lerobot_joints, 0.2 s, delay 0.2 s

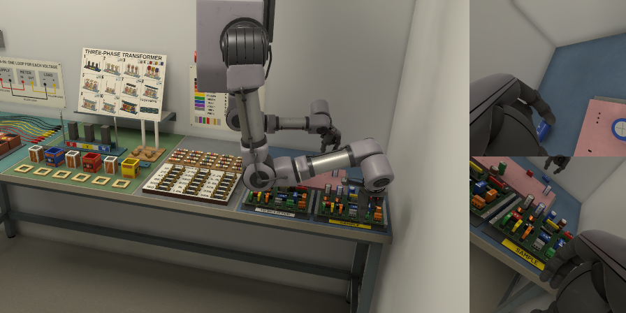R joints 4 -3 105 32 -96 -67, 421 -158 112, 0 -1 -100, 28 96 -1, 34, tips 15 22 125, 23 72 125, 5 72 125, -11 40 66, -27 38 59. L joints -5 5 96 -25 -69 41, 420 378 82, -11 11 -99, -78 -62 2, 23, tips 15 -20 124, 23 -73 125, 5 -44 74, -11 -40 66, -27 -38 59. Torso joints 608. Base. Camera 6 -1340 844, 2 91 -42, 100 0 3
{"right_j1.pos": 3.8, "right_j2.pos": -2.8, "right_j3.pos": 104.7, "right_j4.pos": 31.9, "right_j5.pos": -95.9, "right_j6.pos": -66.8, "right_grip.pos": 36, "right_thumb_x.pos": 15.0, "right_thumb_y.pos": 22.3, "right_thumb_z.pos": 124.6, "right_index_x.pos": 22.7, "right_index_y.pos": 71.6, "right_index_z.pos": 125.2, "right_middle_x.pos": 5.0, "right_middle_y.pos": 72.0, "right_middle_z.pos": 125.1, "right_ring_x.pos": -11.3, "right_ring_y.pos": 40.2, "right_ring_z.pos": 65.9, "right_little_x.pos": -27.0, "right_little_y.pos": 37.6, "right_little_z.pos": 59.4, "left_j1.pos": -4.7, "left_j2.pos": 4.5, "left_j3.pos": 96.5, "left_j4.pos": -25.2, "left_j5.pos": -69.4, "left_j6.pos": 41.2, "left_grip.pos": 24, "left_thumb_x.pos": 15.3, "left_thumb_y.pos": -19.9, "left_thumb_z.pos": 124.2, "left_index_x.pos": 22.8, "left_index_y.pos": -73.0, "left_index_z.pos": 125.4, "left_middle_x.pos": 5.0, "left_middle_y.pos": -43.7, "left_middle_z.pos": 74.3, "left_ring_x.pos": -11.3, "left_ring_y.pos": -40.2, "left_ring_z.pos": 66.0, "left_little_x.pos": -27.1, "left_little_y.pos": -37.9, "left_little_z.pos": 59.2, "t1.pos": 607.5, "forward.pos": 0.0, "left.pos": 0.0, "turn_left.pos": 0.0}

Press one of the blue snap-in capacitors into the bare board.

{"right_j1.pos": 3.8, "right_j2.pos": -2.8, "right_j3.pos": 104.7, "right_j4.pos": 32.0, "right_j5.pos": -96.0, "right_j6.pos": -66.8, "right_grip.pos": 36, "right_thumb_x.pos": 14.9, "right_thumb_y.pos": 22.3, "right_thumb_z.pos": 124.7, "right_index_x.pos": 22.9, "right_index_y.pos": 71.7, "right_index_z.pos": 125.2, "right_middle_x.pos": 5.0, "right_middle_y.pos": 72.0, "right_middle_z.pos": 125.1, "right_ring_x.pos": -11.5, "right_ring_y.pos": 40.4, "right_ring_z.pos": 65.5, "right_little_x.pos": -27.1, "right_little_y.pos": 37.5, "right_little_z.pos": 59.3, "left_j1.pos": 2.2, "left_j2.pos": 6.3, "left_j3.pos": 83.3, "left_j4.pos": -31.3, "left_j5.pos": -73.7, "left_j6.pos": 59.0, "left_grip.pos": 25, "left_thumb_x.pos": 15.4, "left_thumb_y.pos": -19.9, "left_thumb_z.pos": 124.2, "left_index_x.pos": 22.7, "left_index_y.pos": -72.8, "left_index_z.pos": 125.4, "left_middle_x.pos": 5.0, "left_middle_y.pos": -43.4, "left_middle_z.pos": 74.0, "left_ring_x.pos": -11.4, "left_ring_y.pos": -40.2, "left_ring_z.pos": 66.1, "left_little_x.pos": -27.2, "left_little_y.pos": -37.7, "left_little_z.pos": 59.1, "t1.pos": 607.5, "forward.pos": -0.1, "left.pos": 0.1, "turn_left.pos": 0.0}
